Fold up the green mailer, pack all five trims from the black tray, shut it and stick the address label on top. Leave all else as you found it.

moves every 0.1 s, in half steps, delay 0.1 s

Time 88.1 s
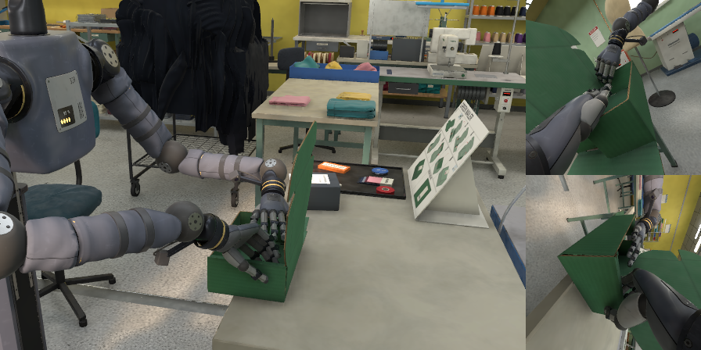C519 R500633481570570487519499598017t516533623i521567626m504563626r488559622l473560610e408583410 L500645533491589455490545589027t552395574i526359600m504347602r482355598l460376583e433614607

Rt502525490i499484495m500488495r500496499 Lt500500501l500500499
Rt502526489i499483495 Lt499500500
R507506493 Lt498499500
R507512493t502524490i500485495 Ll500501503
R507518493t502522491 Ll501502504
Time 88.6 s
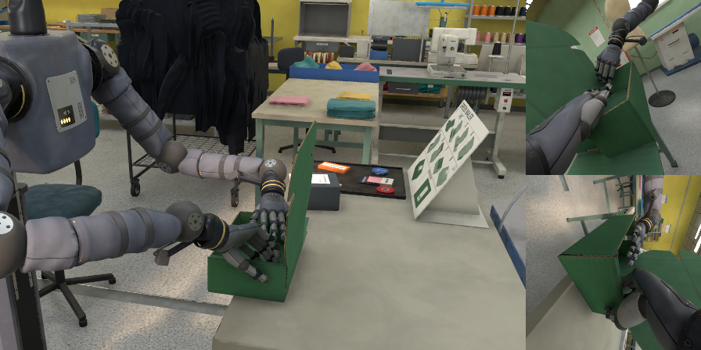C519 R500633481570570487519499598017t516533623i521566626m503563626r487559622l473560610e408583410 L500644533491589455490545589027t552395574i526359600m504347602r482355598l460376582e433614607

R507522493t502521492i499486496m501489496 Lt499500500
R507526493t502521492 Ll501502503
R506530492 Lt499500500l500501501
R506532492
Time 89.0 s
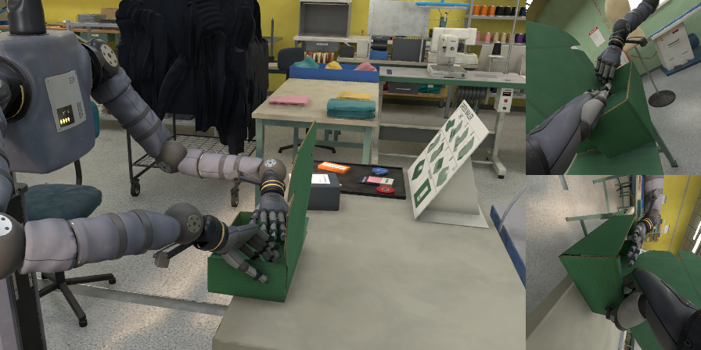C519 R500633481571569487519499598017t515532623i520566625m503563626r487559622l473560610e407584411 L499644533491589455490545589027t551395574i526359600m504347602r482355598l461378586e433614606

Ri500485495m501491496r501496499
hold
Ll500499499
Rt504524491i500484495m501490496r501495498
R507532490t504526490 Ll499499499
R507538490
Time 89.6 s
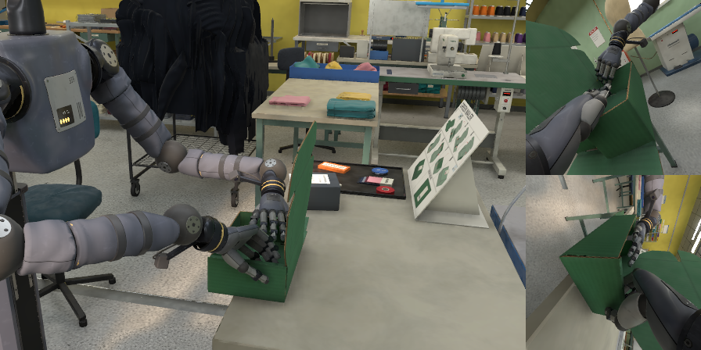C519 R500634482571569487519498598017t514532623i520565625m503562625r487558622l473560610e407584411 L499644533491589454490545589026t551395574i526359600m504347602r482355598l460378586e433614606

R507544490
R507548490 Li501500500
R507554490
R507558490
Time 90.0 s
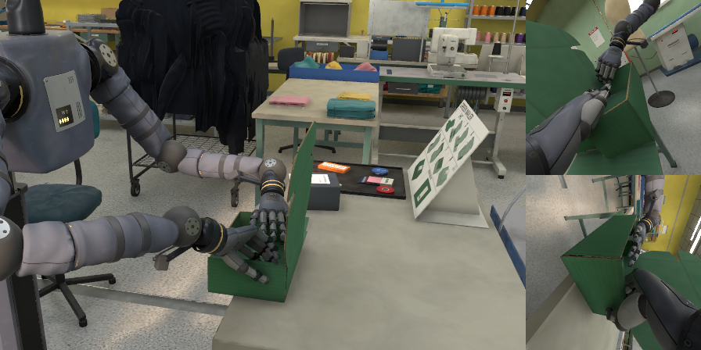C519 R500634482572568488519498598017t513531623i519565625m503562625r488558622l473560610e407585411 L499644533491589454490545589026t551395574i526360601m504347602r482355598l460377585e434614606

R507558490 L499540499i500500499l501500500
R507556487t507528489i501484495r500496499
hold
Li500496496
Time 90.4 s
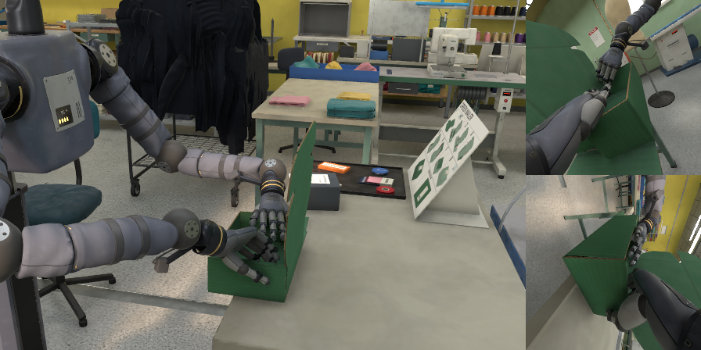C519 R500635482573567488519497598018t511530623i519565625m503562625r487558622l473560610e406586412 L499644533491589454490545589025t550395574i527362604m504347602r482355598l460377585e434614606

R507554487 Li500494493
R507546487e506500503
R504524487497504511500e504492499
R504506487e501490496 Li500500499
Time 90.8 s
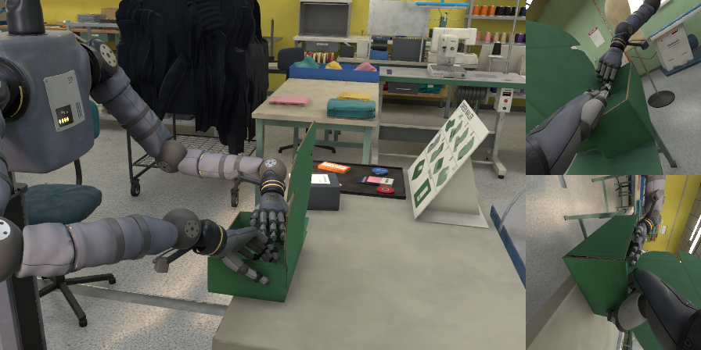C519 R500635482572568488519498598018t511530623i519565625m503562625r487558622l473560610e407586411 L499644533491589454490545589026t551395574i526359600m504347602r482355598l460377585e434614606

R503498489e501490496
R504496490e501492496 Li500500499
R506494489497504503500e500494497 L494538500i501496495l499500500
R507494490t503526489i500483494m501489496r501494498 L494536500
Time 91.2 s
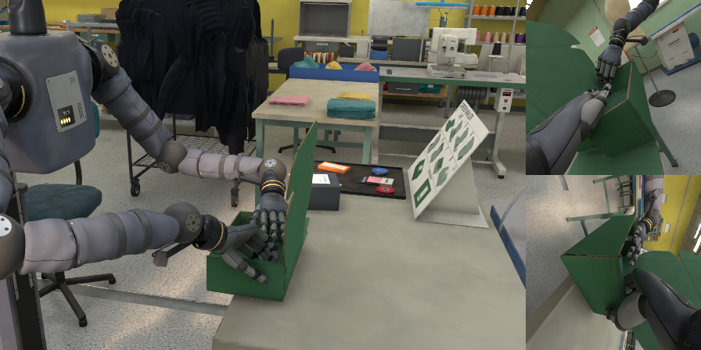C519 R499633481570570486520499598017t514532623i520565625m503562625r487559622l473560610e407584410 L500645533492589455490545589025t551395574i526362603m504347602r482355598l460377585e433614607

R509494492t503527489i500482494m501487496l499498500
hold
hold
R509502494 Li500497496l500501501
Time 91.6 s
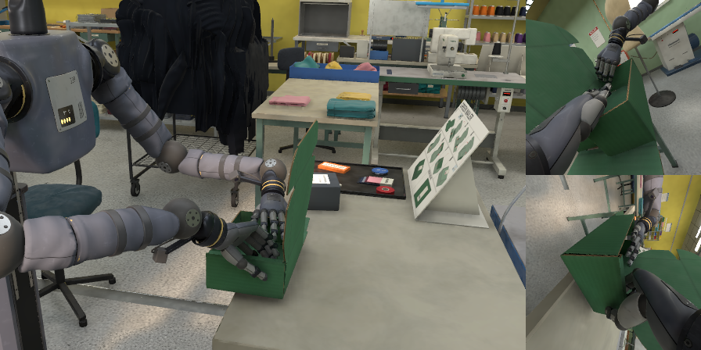C519 R499632481570570485521500598013t514533623i521561625m504560625r487558622l472559610e407583410 L500644533492589454490545589026t551395574i527360601m504347602r482355598l460377585e433614607

L494536500
Ll501501501
R507504493t502527489i499487496
hold
Ll500499499
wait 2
R509510494
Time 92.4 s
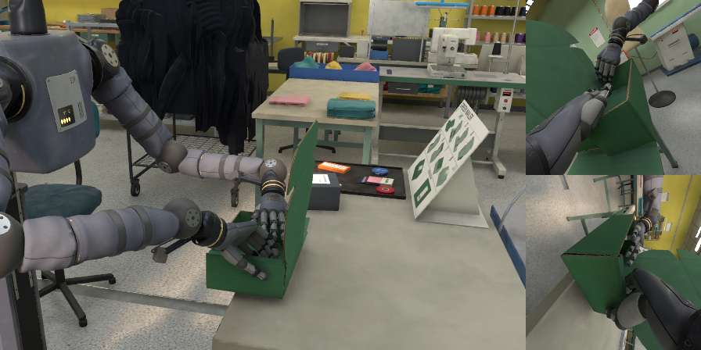C519 R499632481570570485521500598012t514533623i521561625m504559625r487558622l472558610e407583410 L500644533492588454490545589026t551395574i526360601m504347602r482355598l460377585e433614607

R509516494
R507516496
R507516496
R507514496t501527489i499487495r501495498
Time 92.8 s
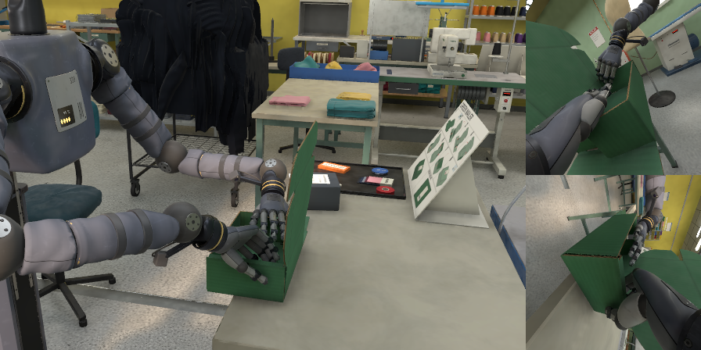C519 R500634481570570485521500598012t514533623i521561625m504559625r487557621l472558610e407584411 L500644533491589454490545589026t551395574i526360601m504347602r482355598l460377585e433614607

R506516497
R506518497500500503500
R506520497
hold
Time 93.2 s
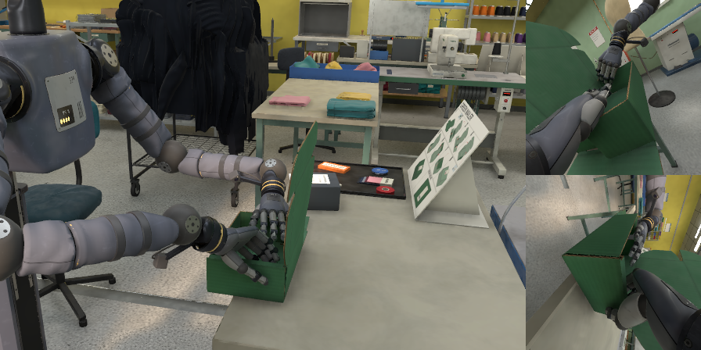C519 R500634481570570486520499598012t513533623i520560625m504559625r488557621l472558610e407584411 L499644533491589454490545589026t551395574i526360601m504347602r482355598l460377585e433614606

hold
R507524496
R506526494
R506530494t502528488m501491496r500496499 Ll499500500
R507532496
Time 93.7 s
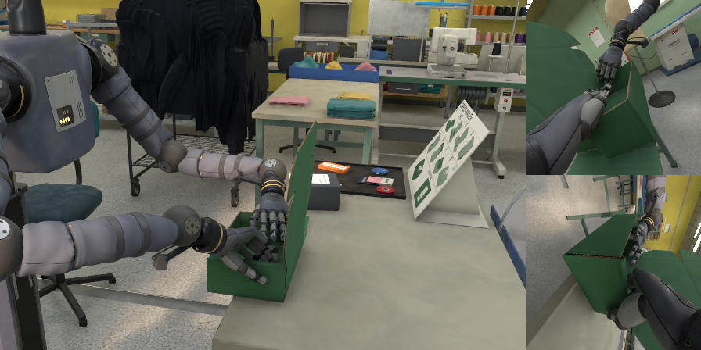C519 R500634481571569486520499598012t512533623i520560625m504559625r488557621l472558610e406585411 L499644533491589454490545589026t551395574i526359601m504347602r482355598l460377585e433614606

Rt506528488i500487495
Ll500501501
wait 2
R506524494t503515496i501493498m500495499r500498499
R507520496t500501500i500500501m500499500r500500501
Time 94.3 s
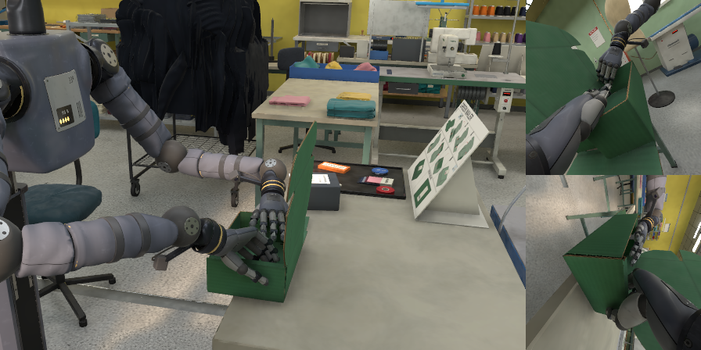C519 R500635481571569486520499598012t512532623i519560624m504559625r487557622l472558610e406585411 L499644533491589454490545589026t551395574i526359601m504347602r482355598l460378586e433614606

R507520496i500499500m500499500r500499500 Ll501500500
Rt500501500r500499500 Ll501499500
R507518496i500498499
R506520494
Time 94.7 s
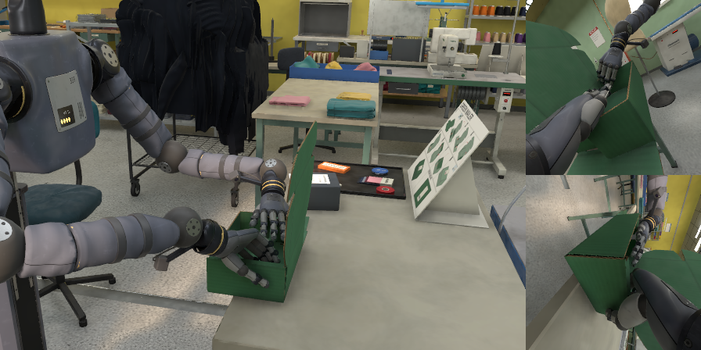C519 R500636481570570486520500598016t511530624i519561625m504560626r487558622l472558610e407585411 L500644533491589454490545589026t551395574i526359601m504347602r482355598l460377585e433614606

R504522496t504502500i501500500l500503500 Ll500501501
R504522496t505507499i501498500r501498499l500499500 Ll500502502
Rt504511498i501495499m500496499r501497499
Rt502514497i500493498m500495498 Ll500500499
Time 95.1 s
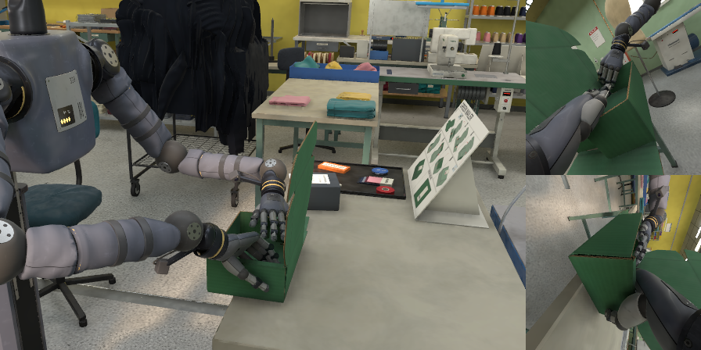C519 R500638481570570486520500598017t513529624i520562625m504560626r487558622l472560610e407586412 L500644533492589454490545589026t551395574i526359601m504347602r482355598l461378586e433614607

Rt501512497i500494498
Rt501510497i500495498m500496498 Ll499498497
Rt501508498i500496499r500498499 Ll499499499
R503510494t502515496i500492498m501494498r500497499
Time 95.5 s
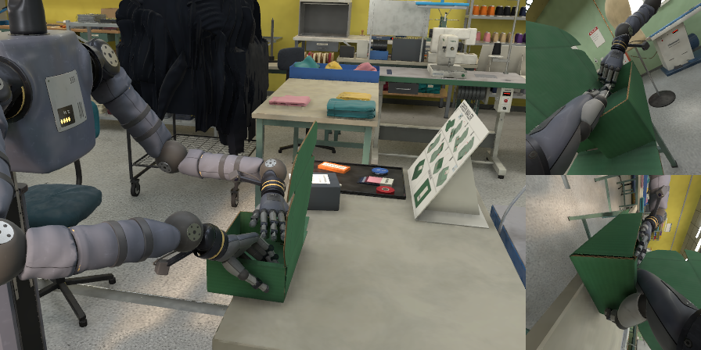C519 R500638481570570486520500598016t513531624i521562625m504560626r487558622l472557610e407586412 L500644533491589454490545589026t551395574i526359601m504347602r482355598l460377585e433614607

R503506494t503525491i500487496m501491497r501495498
R503502494t504531487i499483493m501489495r501494498 Ll500499500
R504502496i499483493
R506500497t503530487i499485494m500490495l500498500 Lt500501501
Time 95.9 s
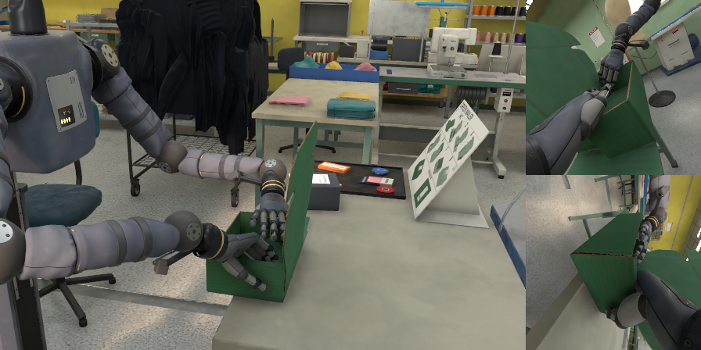C519 R500638480569570485521500598007t513535623i520557624m504557625r488557622l472558610e406586412 L500644533492589454490545589026t551395574i526359600m504347602r482355598l460376584e433614607

Ri500489496m500492497r501494498l501496499 Ll500499499
hold
Rt502528488
Lt501500500l501501500
Ll501501501
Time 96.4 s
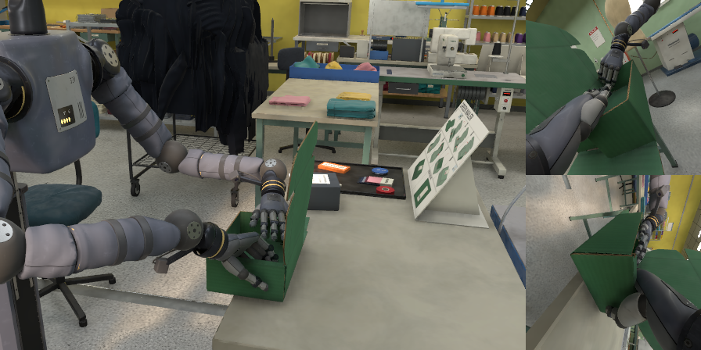C519 R500637480569571485521501598007t513535623i520557624m504557625r488557622l472557610e407586411 L500644533492589454490545589027t551395574i526359600m504347602r482355598l460375583e433614607

hold
Ll500502501
Lt499500500l500502502
hold
Ll500499500
Rt501528487l502497499 Lt501500500l499500500
Ll500501501
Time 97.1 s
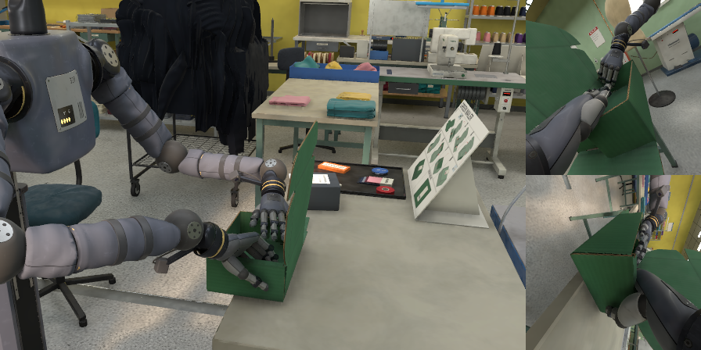C519 R500637480569571485521501598007t513535623i520557624m504557625r488557622l473557610e407586411 L500644533492589454490545589027t552395574i526359600m504347602r482355598l460378585e433614607

R506504500t500523491i500492497m501493497r500495498
R506506500t499519493i500494498m501494498l502497499e501498499 Lt499500500
R504508501t498517494i500495499m501495498e501498499
R504510501t498515495i500496499m500496498 Li500501500
R506512500t498514495i500497499r501496498l502498499 Lt500500501
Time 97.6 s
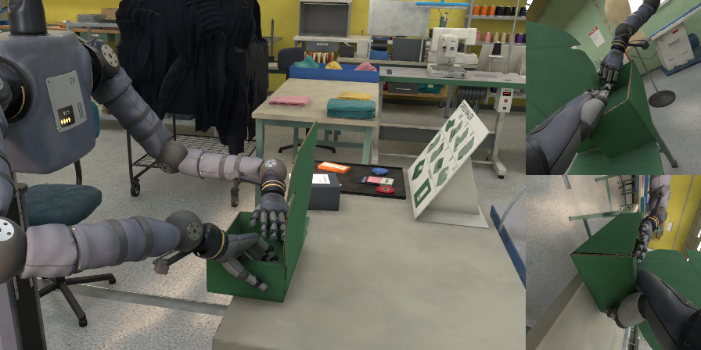C519 R500638480569571485521500598008t513534624i520557624m505557625r487557622l473557609e407585411 L500644533491589454490545589027t551395574i526359600m504347602r482355598l460378586e433614607

R506516500t498513496 Lt501500501
R506520500i500498499m500497499l501499499 Li501495494l500499500
R506522500t498512496r500497499
R504524499i500499500r500498499
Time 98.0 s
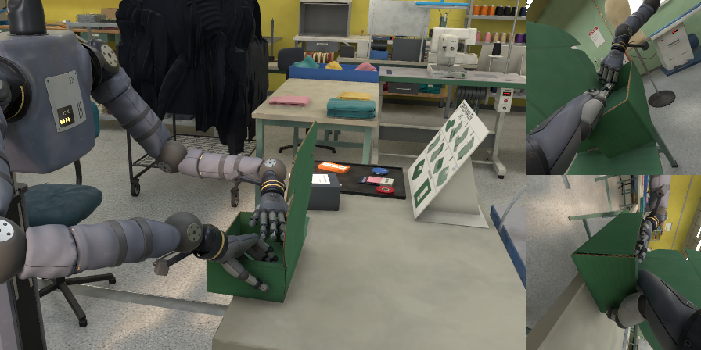C519 R500638480569570485521500598008t511533624i521557624m504557625r488557621l474557609e407586412 L499644533491589454490545589026t552395574i526361602m504347602r482355598l460377585e433614606

Rl501500500 Ll500502502
Lt500501500i500497496l500503503
Rt500511497 Ll500502502
Rt501511497l499500500 Lt501501500l500499499
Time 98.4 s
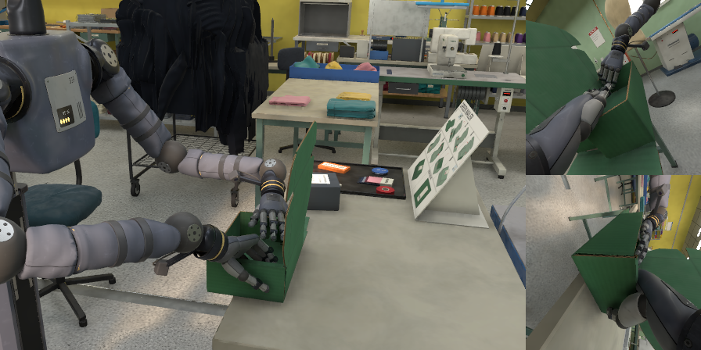C519 R500639480569571485521500598009t510534623i521557625m504557625r487557621l474557609e407586412 L499644533491589454490545589027t552395574i527359601m504347602r482355598l460379588e433614606

Lt499499500
Lt500500501l500499498
R506524500t502511497l500499500 Lt498499500
R506526500 Lt499500500l500499498
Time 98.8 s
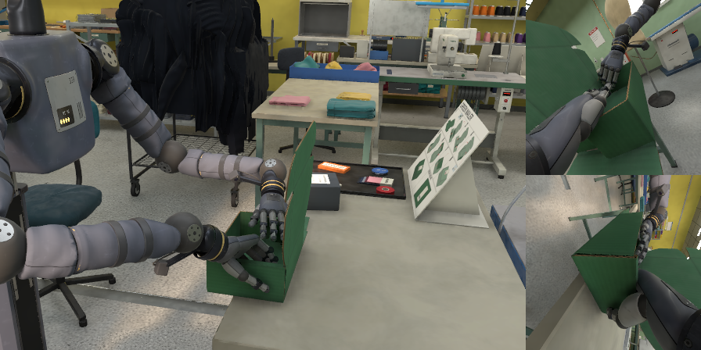C519 R500639480569571485521500598009t510533624i521557625m504557625r487557621l473558609e407586412 L499644533491589454490545589026t552395574i526359601m504347602r482355598l460378586e433614606

R506528500t506512497i500497499r500499500 Lt499500500l499498498
R506530500 Lt501501501l500499499
R504532499 Ll500499499
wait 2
R508506500500500500500
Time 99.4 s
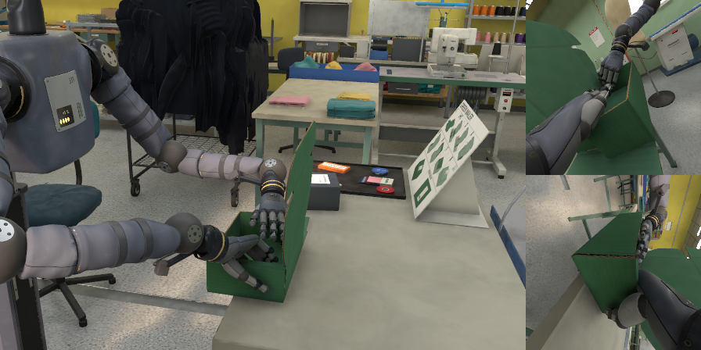C519 R500639480568571486521499598009t511533624i521556624m504557625r487557621l473557609e407586412 L499644533491589454490545589027t551395574i526359601m504347602r482355598l460376584e433614606

Ll500501500
Ll500501501
hold
R506504500500500500500 Lt500500499l500501501
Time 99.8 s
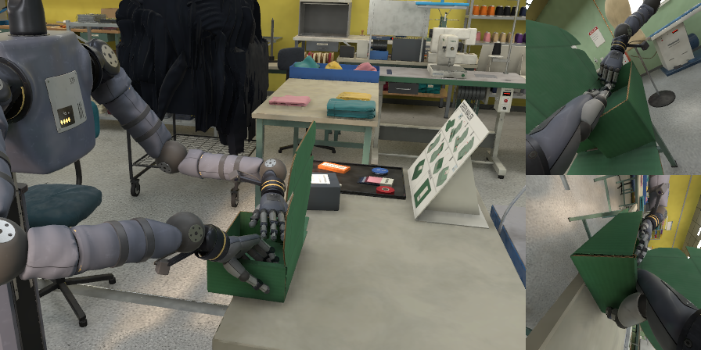C519 R500639480568572485521499598009t512533624i521557624m504557625r487557622l473557609e407586412 L499644533491589455490545589027t552395574i526359601m504347602r482355598l460377584e433614607

hold
Ll500501501
hold
Lt501500501
R504510501t502506498i500498499m500498499 Ll500501501
R503524500499500499500t500501500i500499500m500499500r500499500 Lt500500501
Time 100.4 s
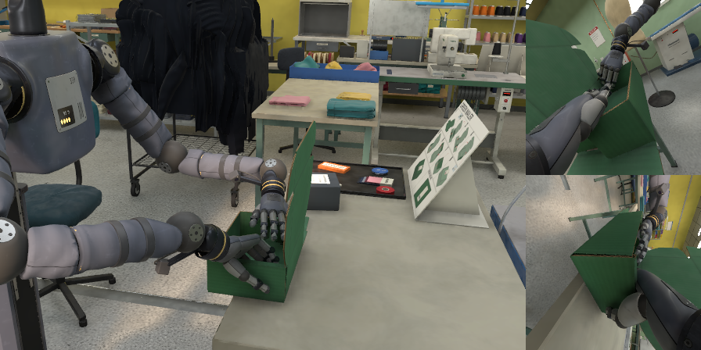C519 R500639480568572485521500598009t512533624i521557624m504557625r487557622l473557609e407586412 L500644533491589455490545589026t552395573i526359600m504347602r482355598l460378586e433614607

R501532499t500499500i500502500m500502500r500502500l500502500 Lt498500501
R500534497499500499500m500502500r500502500 Lt499501501
R501534496
R503534494i500500501
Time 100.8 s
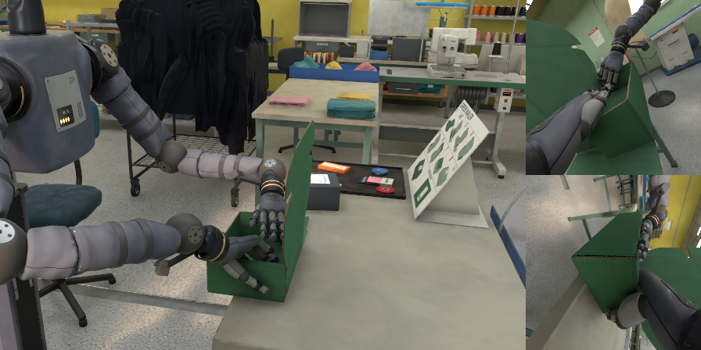C519 R500639481568572486522499598013t511531624i521558624m504558625r487559622l473559609e407587412 L499644533491589454490545589026t551395574i526359600m504347602r482355598l460379586e433614606

R504532496i500499500 Lt499500500l500500501
R504532496i500499500 Lt500499500
Rt501502499 Lt501500500l500499500
Rt502502499 Lt500500499l499498498
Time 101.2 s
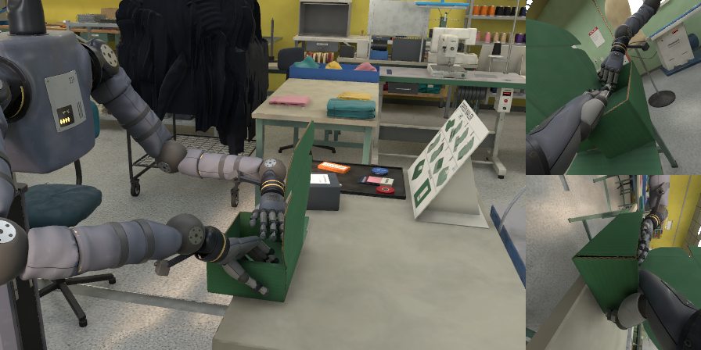C519 R500640481567573486522499598013t511530624i521558625m504559625r487559622l473559609e407586412 L499644533491589454490545589026t552395574i526359600m504347602r482355598l460379587e433614606

Rt502503499 Lt500501500
Lt499500500l500500501
R503534494 Lt499499500l500501501
R503538494t501504500 Lt499499500
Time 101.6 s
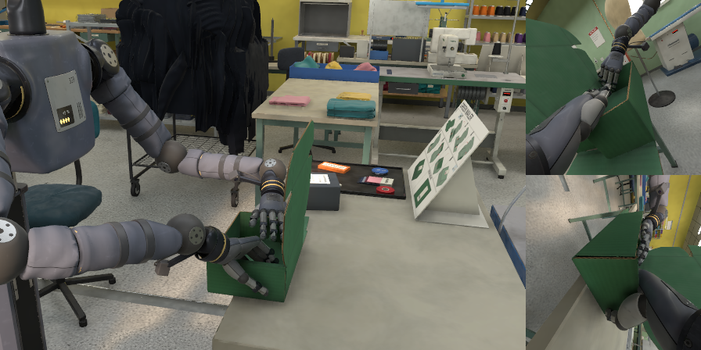C519 R500640481567573486522499598013t512530624i521558625m504559625r487559622l473559609e407586412 L499644533491589454490545589027t551395574i526359600m504347602r482355598l460377585e433614606

R504540493 Lt498499500l500498497
R504542493 Lt499500500
Lt500501501
Rt502505499 Ll499497496
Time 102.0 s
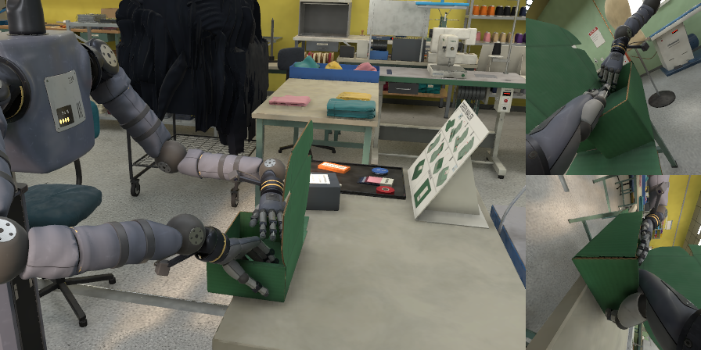C519 R500640481567573486522499598013t511531624i521558625m504559625r487559622l473559609e408586412 L499644533492589454490545589026t549394573i526359600m504347602r482355598l460378587e433614606

Ll499497495
hold
Lt499500500
Li500501500l500498496
R504538496496500493500t504503500i500497501m500495500r500495500l499495500 Ll500498496
R504530499499500499500t504502500 Ll500498496
R504524499i500496500m500495500r500495500l500495500 Li501495494l499498495
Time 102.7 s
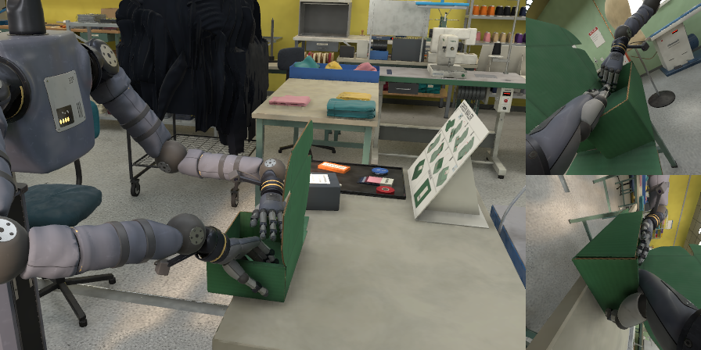C519 R500640481566574486522499598012t512531624i521557625m504558625r487558622l473558609e408586412 L499644533491589454490545589025t548394574i526362603m504347602r482355598l460377585e433614606

R507522499497500494500t502502500i500494500m500499500l500498500 Ll499498495
R504520499t502514497i500494498m500498499 Ll499498495
R506514500492500494500t504526491i499489495m500495497r501496499l500498499 Li500496495l499498494
R506514500487500498500t505536484i499485491m501492495r501495498e503506506 L496530496l500500497
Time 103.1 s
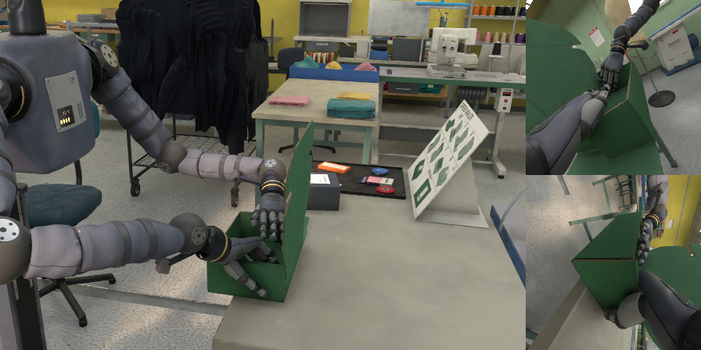C519 R499641481565575487522499598010t514529625i521553626m504555625r487554622l472554610e408586412 L499644533491589455490545589026t548394574i527360601m504347602r482355598l460376584e433614607

R506516503487500498500m501492496 L496518487494498497500l499498495
R506518503489500497500t504535485i498483492m501491496r501495498 L493502484494498494500l499498495
Rm500492497 L489482486496498493500l500500501
L489462494494498494500l501502504
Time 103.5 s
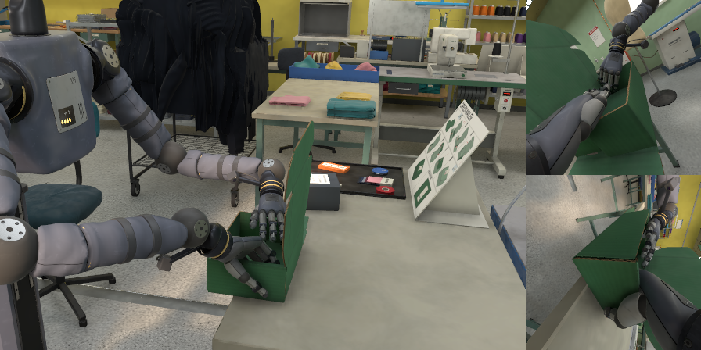C519 R500641481564574481522506597007t515532624i525553625m505553624r488553622l472553609e410586413 L499644531493589455490545589026t548394574i526359600m504347602r482355598l459374579e432615606

L486446508t503500500l501502505
L479444524496496510500t504501500
L473450541496494524500t505501500l500502503
L471458553495492532500t505501500
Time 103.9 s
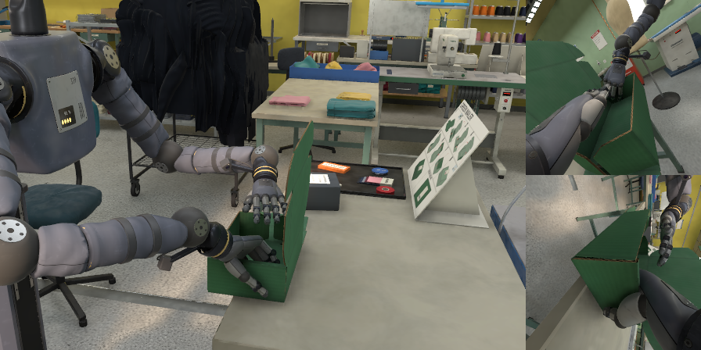C519 R500641481565573481522506597007t516531625i528552625m504553625r488553622l472553609e410587414 L495633533494588452488547588026t551395574i526359600m504347602r482355598l460376583e429615611

Ri492483492 L473464555493490535500i500501500
L474474551490488535500
L480484545488484531500t501501500
Ri499484492l501499500 L485492542487480527500t500500501i501495494
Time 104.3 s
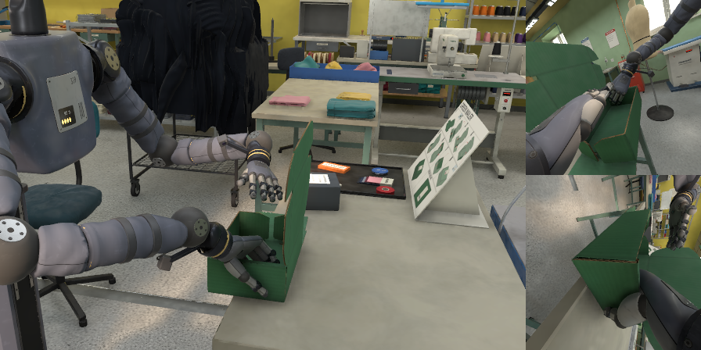C519 R500641481564574481522507597007t515531625i520553625m504553625r488553622l472553609e410586414 L488624544477581447470546583026t556396574i526362603m504347602r482355598l460377585e424614620

Ri501485493 L488498537484476524500
L491502534483474522500
L491504531483476522500
L491504531484476521500i500497496
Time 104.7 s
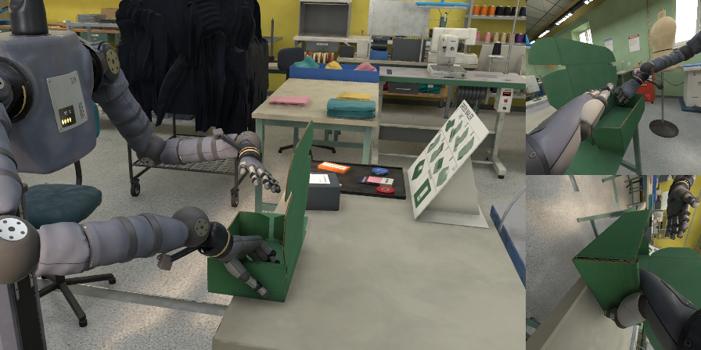C519 R500641481564574481521507597007t515531625i521553625m504553625r488553622l473553609e410586414 L484622552474570433447547570028t556396575i527360601m504347602r482355598l460377585e413616625

L491504531484474521500
L491504531483474522500
L491504531483474522500
L491506531484474521500
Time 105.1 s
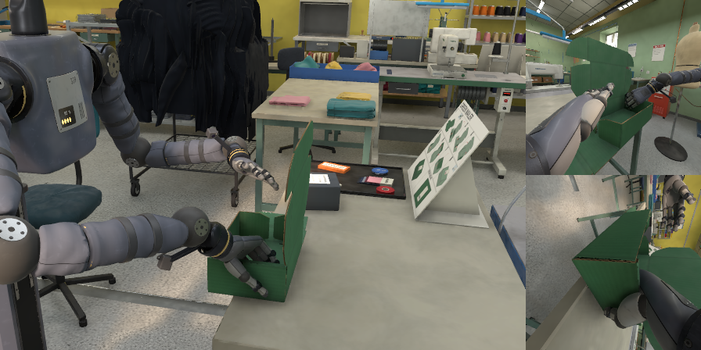C519 R500641481564574480522507597007t515531625i521553625m504553625r488553622l473553609e410586414 L482622559478556420427545552028t556396575i526359601m504347602r482355598l460377585e401618627

L490506530483476520500
L490504530483476520500
L490504530484474521500
L488504531484474521500
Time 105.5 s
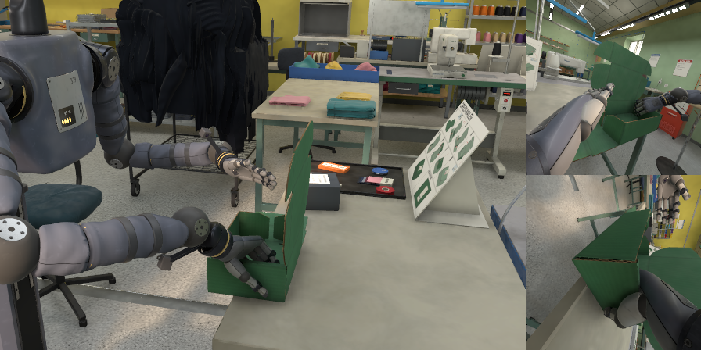C519 R500641481564574480522507597007t515531625i521553625m504553625r488553622l473553609e410586414 L480622566487542410413538531028t556396575i526359601m504347602r482355598l460377585e388618627

L488502531484474521500
L490502530483474522500
L488504528481476521500
L488504528483476520500
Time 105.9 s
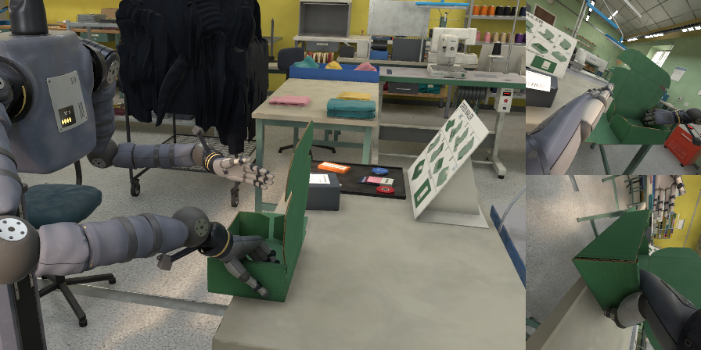C519 R500641481564574480521507597007t515531625i521553625m504553625r488553622l473553609e410586414 L477621573500530405403525508028t556396575i526359601m504347602r482355598l460377585e376618626

L488504528484474521500
L488502528484474521500
L490502527483474520500
Rt502535484m501493497r500496498 L494502523486480517500
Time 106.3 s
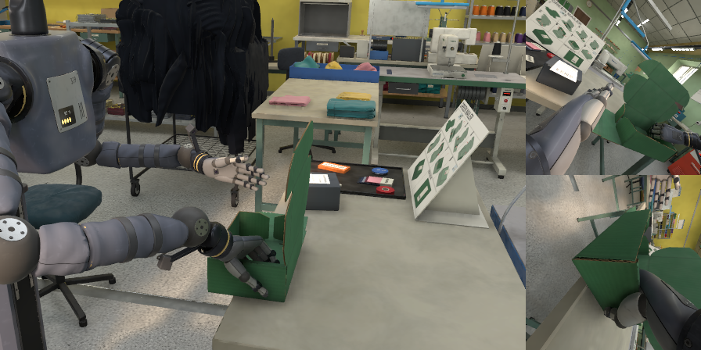C519 R500641481564574480521507597007t515531625i521553625m504553625r488553622l473553609e410586414 L474621579515519403401509486028t556396575i526359601m504347602r482355598l460377585e364616624

L497502511493490510500
hold
hold
hold
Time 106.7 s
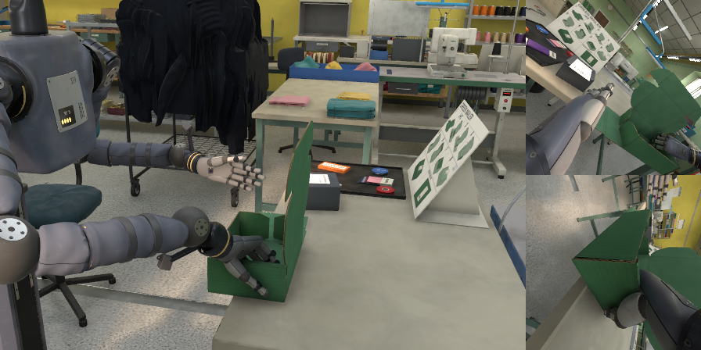C519 R500641481564574480522507597007t515531625i521553625m505553625r487553622l473553609e410586414 L473621582524514404403500476028t556396575i526359601m504347602r482355598l460377585e359614623

hold
hold
L501502501
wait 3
Lt502501501i500498498m500500501
L504502499t517516510i499505506m500505506r501501501
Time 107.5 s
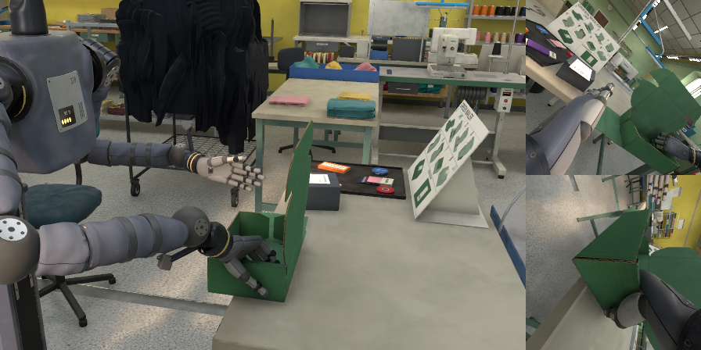C519 R500641481564574480522507597007t515531625i521553625m505553625r487553622l473553609e410586414 L473621583524514404403500476028t556396575i526359601m504347602r482355598l460377585e359614623

Lt522544528i497519516m500519516r502510509l502502503
Lt503573543i495530521m499528518r504521517l506508509
L503502500t462591542i496524516m499535515r504527519l510515515
Lt441577524i498516509m500529510r503522513l510515514
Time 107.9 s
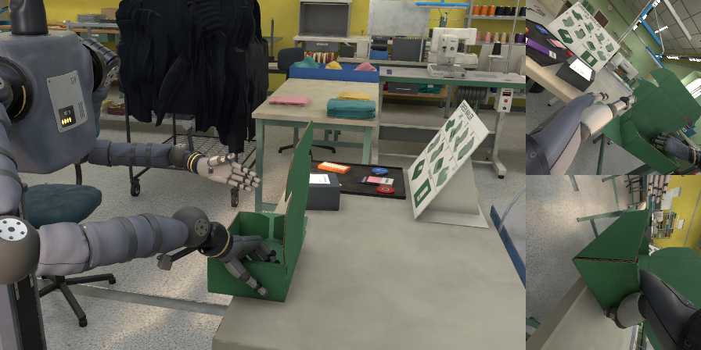C519 R500641481564574480522507597007t515531625i521553625m505553625r487553622l473553609e410586414 L473621582524514404403500476058t573448609i523381618m504369619r485369610l463382591e359614623

Lt455546507i499509504m500519505r502516507l507512509
Lt479522497r501511504l503504503
Lt490508497m500503500l501501501
L513504493501504501500t494493500i500507501m500508500r500511501l501506503
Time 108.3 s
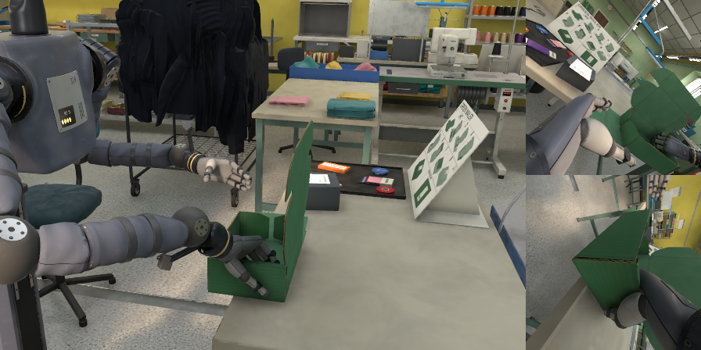C519 R500641481564574480522507597007t515531625i521553625m505553625r487553622l473553609e410586414 L473621582524514404403500476096t521510624i521395625m504394626r487391621l471395602e359614623

L536510476504512501500t495485501i500512501m500512500r500513500l501509505
L558516460508518500500t498484501m500512500r500511500l501508504
Rt501535485m500494497l501498499 L574522447511522500500t499488500i500506499m500512500r500512500
L584526440513526502500t500489500i500507499m500512500r500512500l501508503
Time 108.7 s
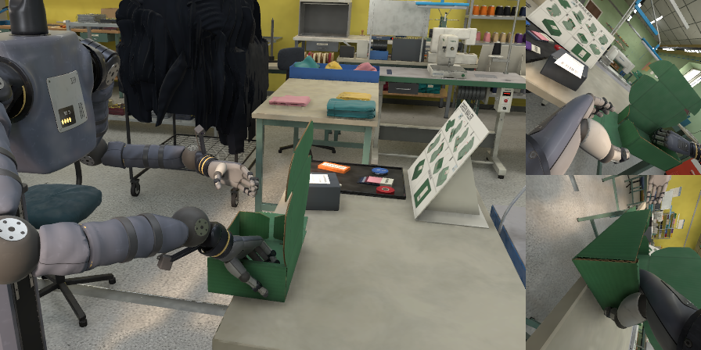C519 R500641481564574480522507597007t515532624i521553625m505553625r487553622l473553609e410586414 L482624576513518403401501486074t515496625i521408626m504406625r488404622l472403606e369616626

L588526439516528502500t500494500i500510500m500512500r500512500l500509503
L580524436516526502500t500495500i500510500m500505500r500505500l500511502
L564522428514522500500t500497500i500504500m500505500r500505500
L543520424513518502500i500504500r500504500l500505500
